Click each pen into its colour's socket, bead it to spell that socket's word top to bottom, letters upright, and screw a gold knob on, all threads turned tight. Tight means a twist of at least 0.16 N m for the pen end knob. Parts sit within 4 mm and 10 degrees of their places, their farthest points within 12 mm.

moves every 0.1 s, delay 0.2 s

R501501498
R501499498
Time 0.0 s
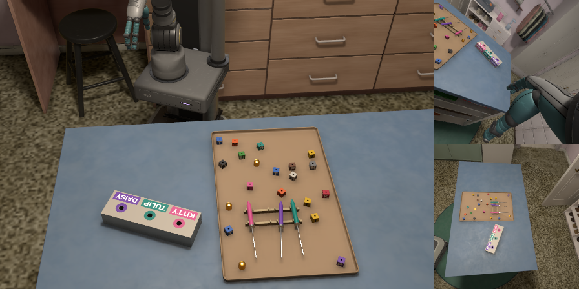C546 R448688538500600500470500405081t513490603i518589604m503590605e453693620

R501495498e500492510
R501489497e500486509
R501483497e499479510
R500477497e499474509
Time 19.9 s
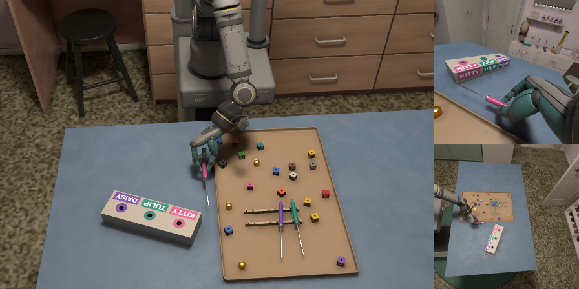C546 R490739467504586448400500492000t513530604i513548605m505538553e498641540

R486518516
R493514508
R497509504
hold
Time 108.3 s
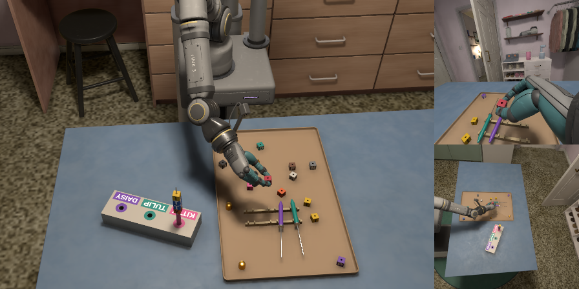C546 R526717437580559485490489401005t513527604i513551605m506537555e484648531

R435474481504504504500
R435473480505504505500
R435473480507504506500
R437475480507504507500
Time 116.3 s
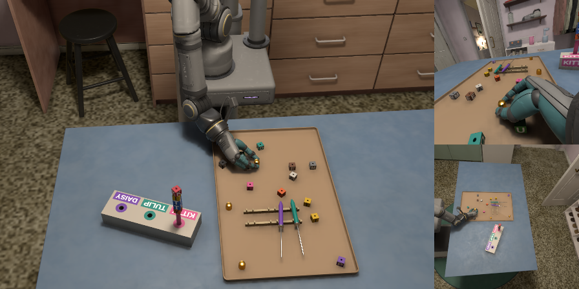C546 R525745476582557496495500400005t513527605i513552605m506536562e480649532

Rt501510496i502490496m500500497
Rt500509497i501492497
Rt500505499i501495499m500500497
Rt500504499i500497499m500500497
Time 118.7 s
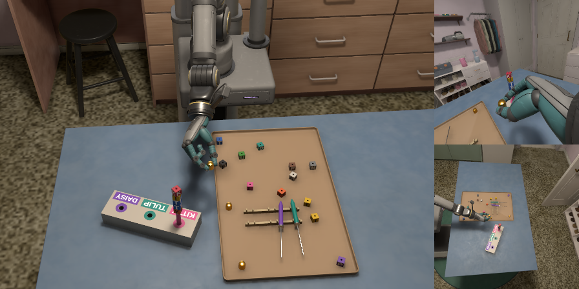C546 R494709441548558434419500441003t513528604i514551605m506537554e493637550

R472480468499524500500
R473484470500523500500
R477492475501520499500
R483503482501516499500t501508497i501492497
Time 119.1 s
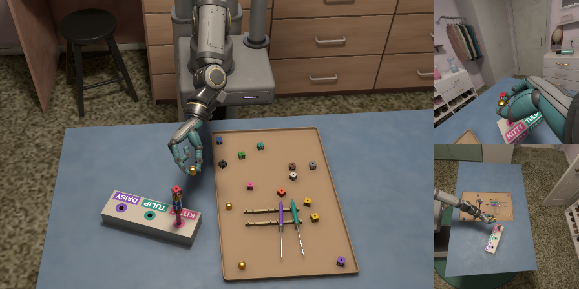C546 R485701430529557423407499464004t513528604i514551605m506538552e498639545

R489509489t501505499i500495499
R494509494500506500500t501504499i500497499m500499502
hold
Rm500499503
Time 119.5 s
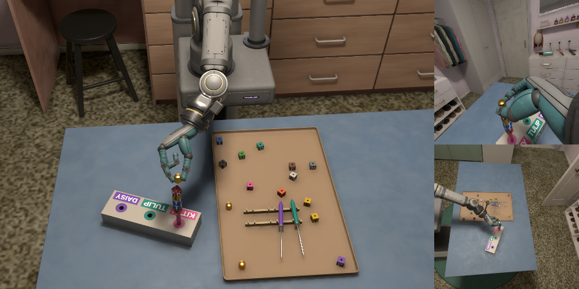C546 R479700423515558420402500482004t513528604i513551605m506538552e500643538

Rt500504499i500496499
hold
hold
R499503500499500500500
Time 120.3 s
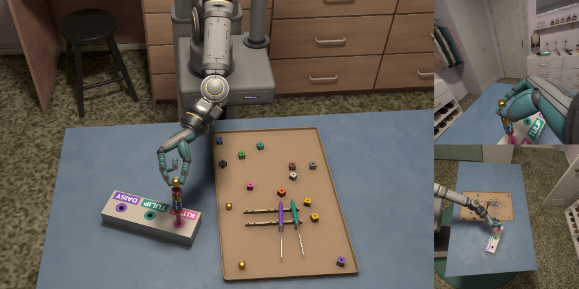C546 R478701422512557419401500485004t514528604i513552605m506537556e500644536

R499507500497500500500
R499507500
R499507500
R499507500
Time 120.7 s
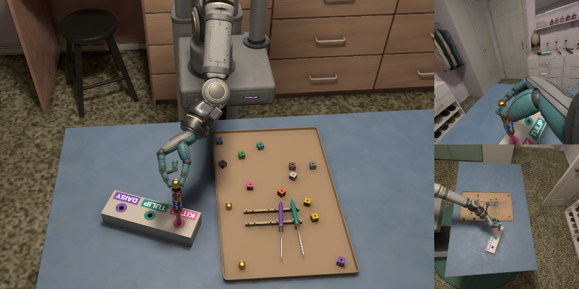C546 R478702422512554417401499485004t514528604i513552605m506537556e501644536

R499506501
R499505501
hold
Rt499505498i501495498
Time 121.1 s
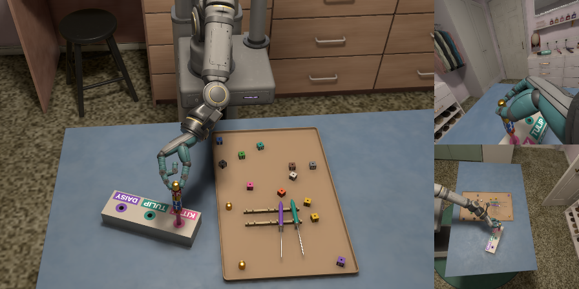C546 R478704422512553416401499485004t514528604i513551605m506537556e501645535

Rt499506498i501493498
Rt499507498i501493498m500501499
Rt499509498i501492498m500501498
R500502500500502500500t499510497i501490497
R500502499500505500500m500500498
R501501499500510500500
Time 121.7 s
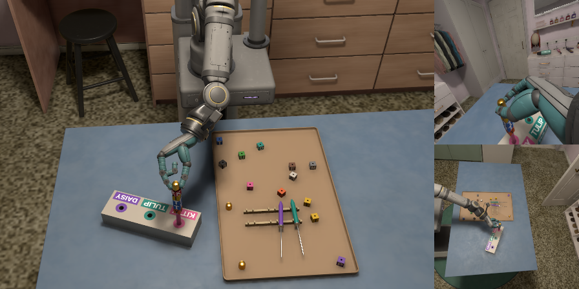C546 R478704422512553416401499485003t514528604i513551605m506538554e502645535

R501502500500513500500i502490497
R502502500500516500500
R502502500500518500500t500508497i501492497
R502502500500519500500t499505499i500495499
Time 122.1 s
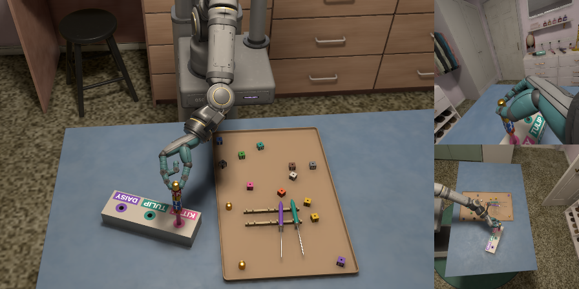C546 R478704422505553415400499493003t513528604i513551605m506537553e503646534

R502502500500521500500t499504499i500496499m499500501
R502502500500522500500t500504499m499500502
R502502499500523500500t500505499i501494498
R502502499500522500500t500506498m500500501
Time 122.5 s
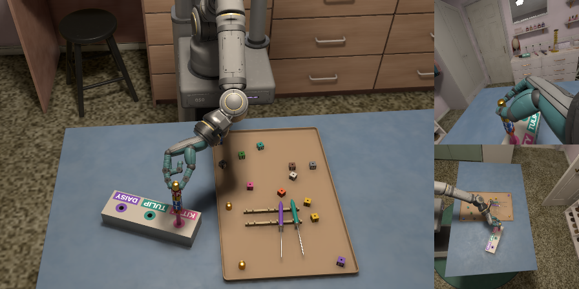C546 R478704422489553416401499513004t513528604i513551605m506537553e505649530

R502502499500521500500t500508498i501493498
R502502499500520500500t500509497i501492497m500500499
R501502499500519500500t500508498i501493498
R501502500500517500500i501492497
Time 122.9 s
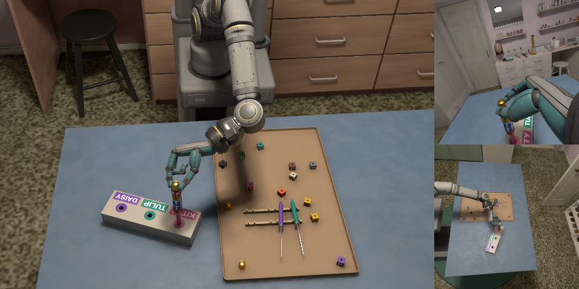C546 R479704422469553421407499536004t513528604i513551605m505537554e508656524

R501502500500515500500i501493498
R500502500500512500500t500509497i501492497m500501499
R500502500t500510497i501491497
Rt501511497
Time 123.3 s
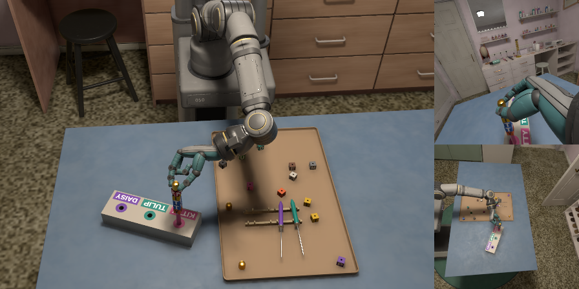C546 R479704422454553429416499554004t513528604i513550605m505537553e510665518

hold
hold
hold
Rt500505499i501495499
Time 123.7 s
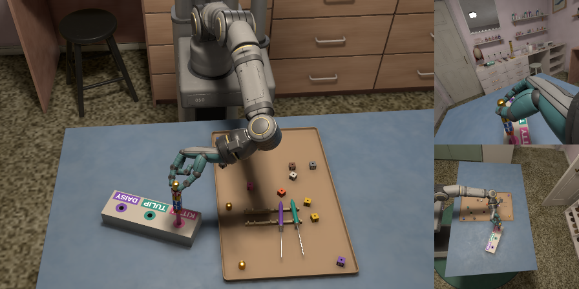C546 R479704422449553432419499559004t514528604i513550605m505538553e510669515

R499501500498499500500t499500500i500499500
R499501500494496502500t500499500i500501500
R499502501490492505500t500499500i500502500
R499503502486489507500t500498500i500502500
R499503503484488508500t500498500i500503500
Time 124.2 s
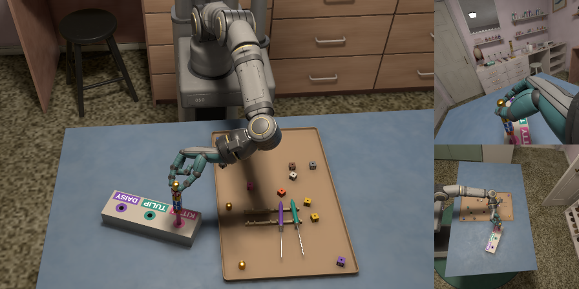C546 R479704422450552431419500558006t514526605i513551605m505538553e510668516

R499503503484487508500t500497500m500500501
R499504502484487508500t499498500m500501503
R499504502484487507500i500501500m500499504
R499505502484487507500m500498506
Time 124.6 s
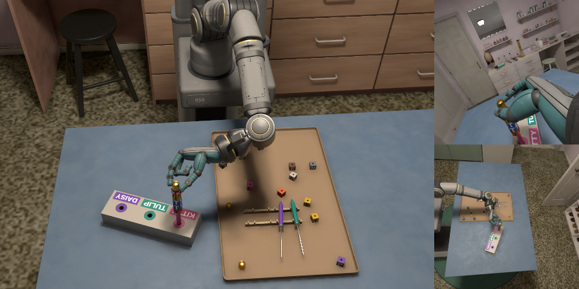C546 R479704423455535418412501548010t514524605i513554605m505538553e512662521

R498504502484487507500i499501500m500499504
R498504501484487507500m500501503
R497504501488483505500m500500502
R497503501493480503500m500500502
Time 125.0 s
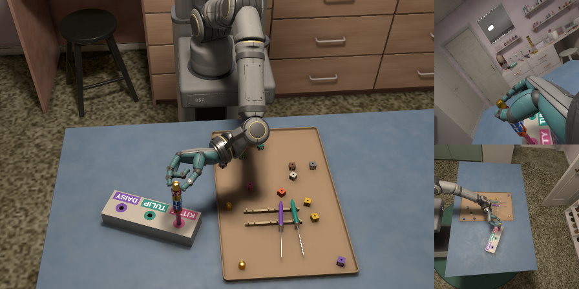C546 R479704423466516408406501535011t513523605i513556605m505537559e515660523

R496502501497476501500
R495502501500475500500m500500502
R495502500500475500500
R495502500501475500500
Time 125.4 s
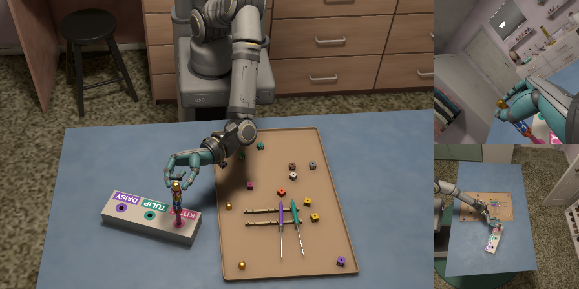C546 R479704423484505401401500516011t513523605i512556605m505537561e516657525

R495502500501475500500
R496502500501474500500
R496502500501474499500
R496502499500474499500
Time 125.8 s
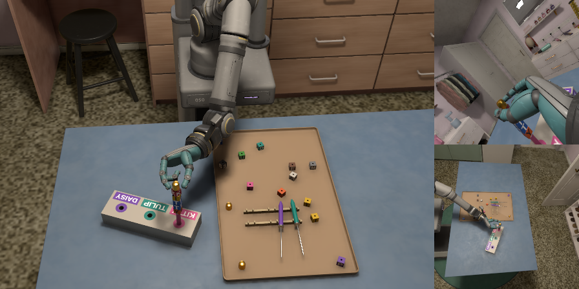C546 R478704423511505401401499489011t513523605i512556605m505537562e511653528

R496502499500474500500
R496502499500474500500
R496502499501474500500
R497502498501474500500
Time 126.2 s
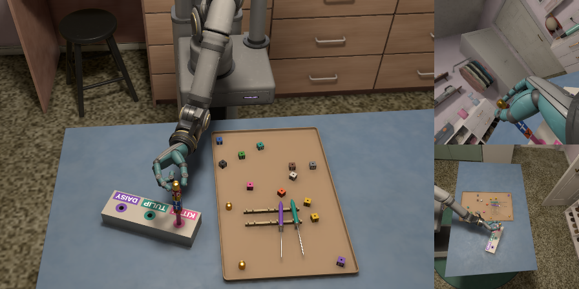C546 R478704423538505408408500462011t513523605i512556605m505537562e503651527

R497502498501474500500e478508492
R497502498500474500500
R497503498501474500500
R497503498501474500500
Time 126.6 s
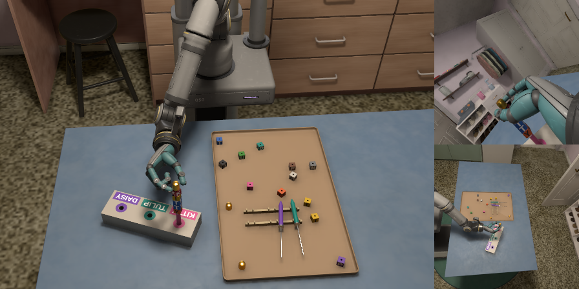C546 R478704422562505422422500438011t513523605i512556605m505537562e496653525

R497503497501474500500
R497502497500474500500
R498502497500474500500
R498502497500474500500
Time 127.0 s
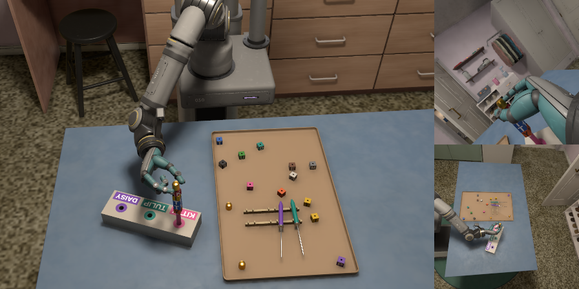C546 R477704422581505442442500418011t513523605i512556605m505537562e489658521

R498502497500474500500
R498502497500476500500
R498502498500483500500
R499502499
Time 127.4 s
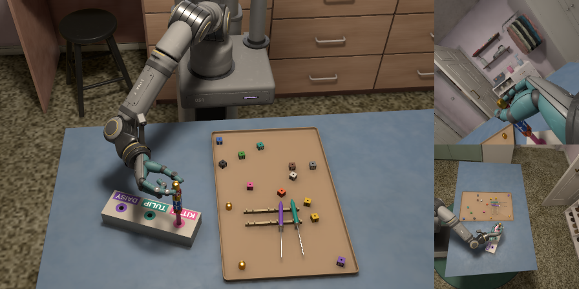C546 R477704422594505468468500405011t513523605i512556605m505537562e482667516

R500501500500496500500
hold
hold
hold
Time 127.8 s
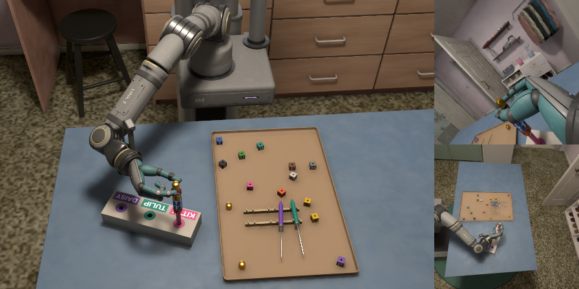C546 R477705422598505482482500402011t513523605i512556605m505537562e477674513

hold
Re495495504
Re490493507
hold
Re490494506
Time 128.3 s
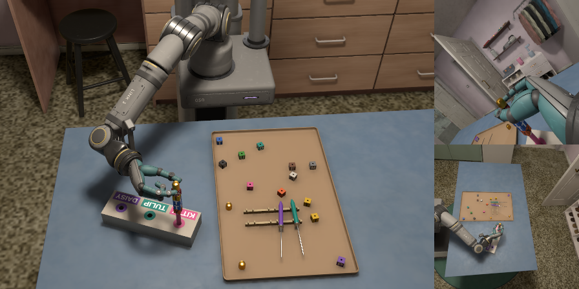C546 R477705422598505483483500402011t513523605i512556605m505537562e476674514

hold
hold
hold
hold
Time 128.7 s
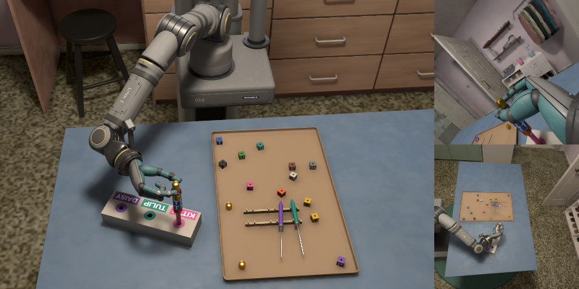C546 R477705422598505483483500402011t513523605i512556605m505537562e474673515

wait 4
R500501501500508500500t499505500i500495500
R500501502500515500500
R501501504500521500500t500503500i501497500
R501501504500523500500t501505499i501495499
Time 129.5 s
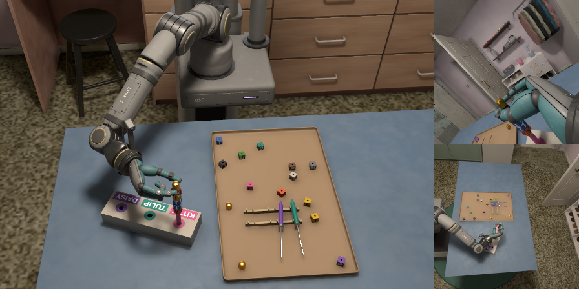C546 R477705422598505481481500402010t513524605i512555605m505537562e473672516

R501502504500524501500t501509497i501492497m500500497
R502501504500524500500t501511496i502489496
R502501504501525500500
R502501504501525500500t501510497m500500497
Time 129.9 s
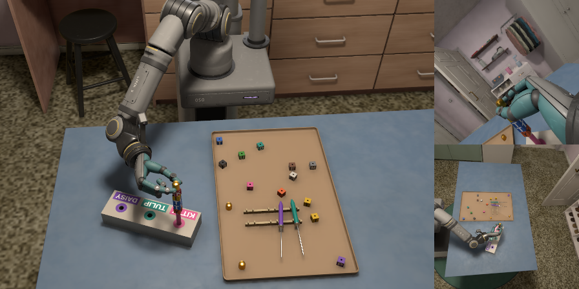C546 R477705422591505458458500409004t513528605i513552605m505537562e478662520

R502501504501525500500i501490497
R502501504500524500500m500500497
R503502503500524500500
R503502503500524500500m500500498
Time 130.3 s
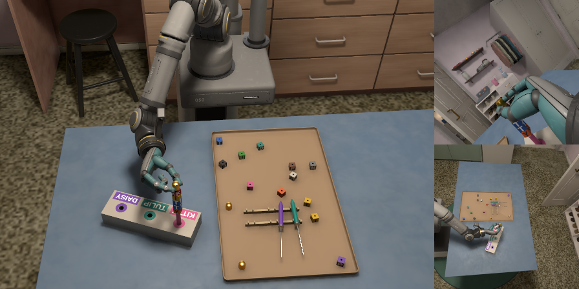C546 R477705422576505436435500424003t513529604i514551605m505537558e484654525

R503501502500525500500
R503501502500524500500m500500498
R502501502500517500500
R501502501500510500500
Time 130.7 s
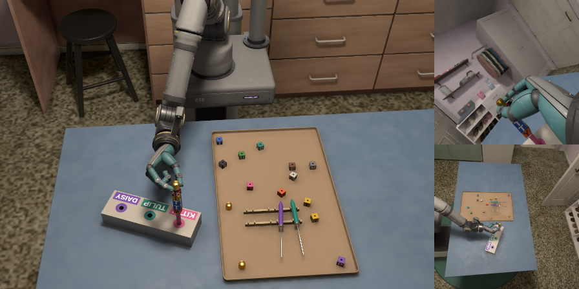C546 R478705423557505418418500443002t513529604i513552605m506537555e490651527

Ri502489496m500501498
hold
hold
R499501501
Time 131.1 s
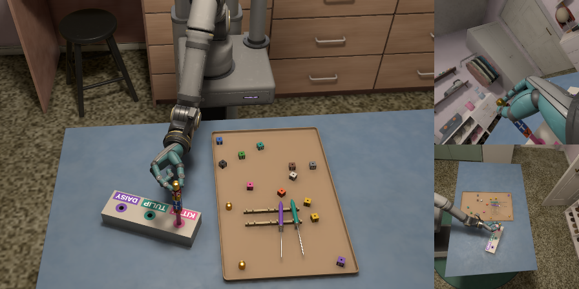C546 R478705423544505410410500456003t513530604i513552605m506537554e494650528

hold
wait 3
R500501501500508500500
R502500501500515500500
R503500502500521500500
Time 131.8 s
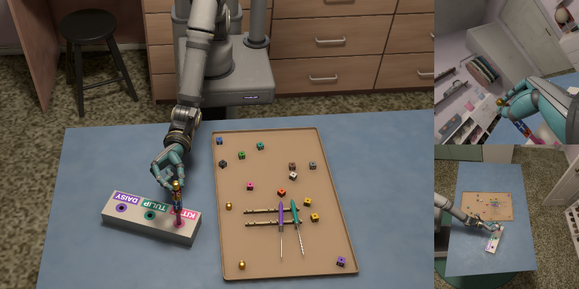C546 R478705423543505410410500456003t513529604i513552605m506538552e494650528

R504500502500524500500
R503501502500525500500
R503501501500525500500e523506498
R503501501500525499500
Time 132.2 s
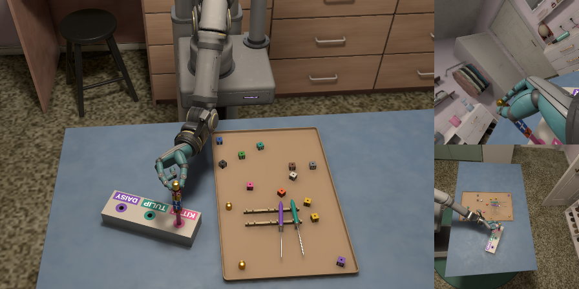C546 R478705423523505403403499477003t513529604i513551605m506538552e499650528

R503500501500525499500
R504501501500525499500
R504501501500525500500
R503501501500525500500
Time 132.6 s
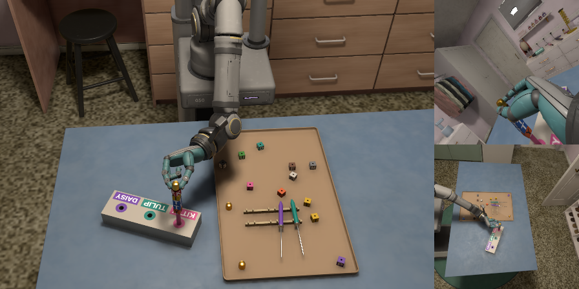C546 R478705423497505400400500503003t512529604i513551605m506538552e505653526

R503501500500525500500
R503501500500525500500
R503501500500524500500
R502501501500517500500
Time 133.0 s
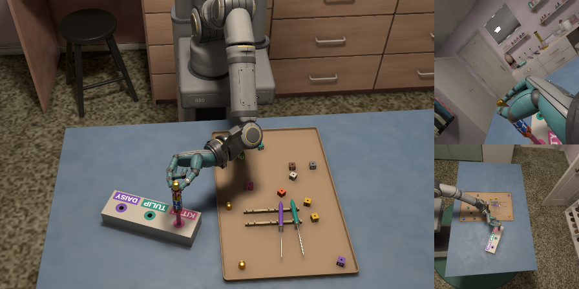C546 R479705423470505405405500530003t512529604i513551605m506538552e510659522

hold
hold
R499501501
hold
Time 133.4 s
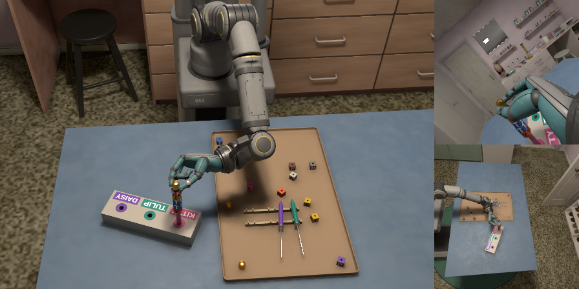C546 R479705423453506412412500547003t512529604i513551605m506538552e512666518

hold
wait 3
R499500501500495500500
R498500501500488500500t502507498i501492498
R495499502499474500500t500502499i500497499
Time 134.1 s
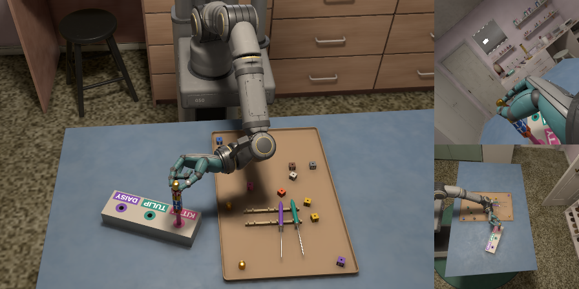C546 R479705423453505412412500547003t513529604i513551605m506538552e512666518

R493500502499462500500t500499500i500501500
R492501503500453500500t500499500i500501500
R491503503502449499500t501499500i501502500
R491505502503448499500t501498500i500502500
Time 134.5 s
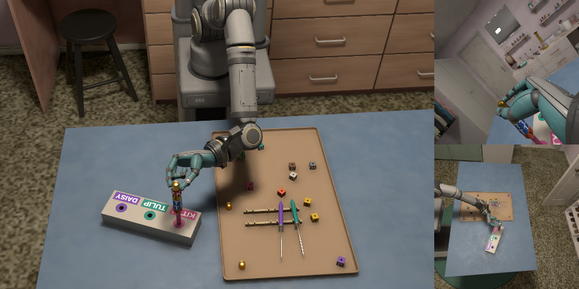C546 R478703422486503401401499514006t512527604i513553605m506538552e508656524

R492506501503447499500t501498500i500502500
R492506500502447500500i500501500
R492505499502445500500t500498500m500499502
R492505497502444500500t500498500m500499506
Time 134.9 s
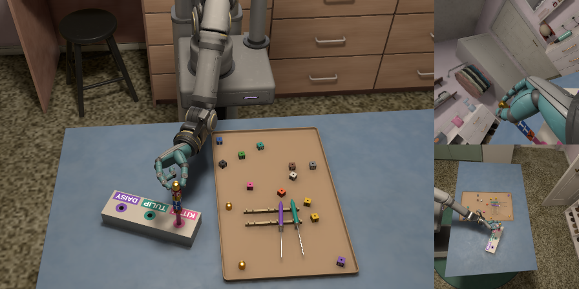C546 R478703422534504406406499466009t513525604i513555605m506538552e500651528

R493505496502442500500i499501500m500498506
R493506495502442500500t500502500i499499500m500500508
R494506497502449500500t500505500i500496500
R495506499503461501500
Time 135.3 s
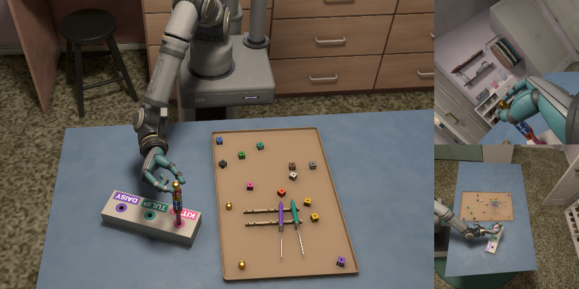C546 R478703421581504442442498419010t513523604i513555605m506536558e485655524

R497504501502482501500t500502500i500498500
R500502502501502501500t501505498i501495498m500500499
R502500504499524500500t501509497i502490497m500500497e521464515
R504499506499541500500t501510497i502490497e534448525
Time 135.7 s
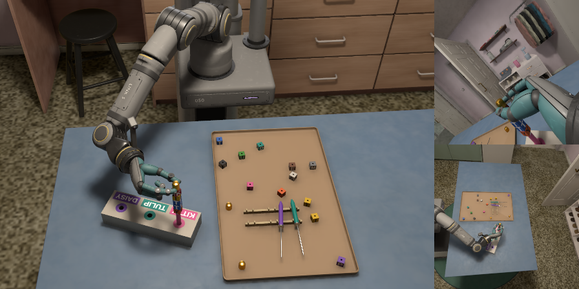C546 R477705422597505476476500403005t513527604i513552605m506537562e474669517

R505500507499552500500m500500497
R506501508500556500500i501491497m500500497
R507502508501556500500
R508502507502555500500t503509497m500500497
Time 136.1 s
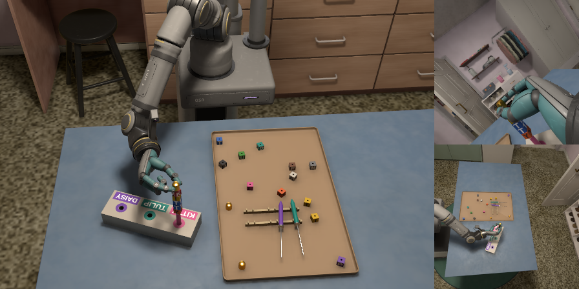C546 R477704422574504433433499426003t511528604i514551605m506537558e485654525

R508502505501554499500
R509502504501554499500
R509501502500555499500m500500498
R509501501500556499500
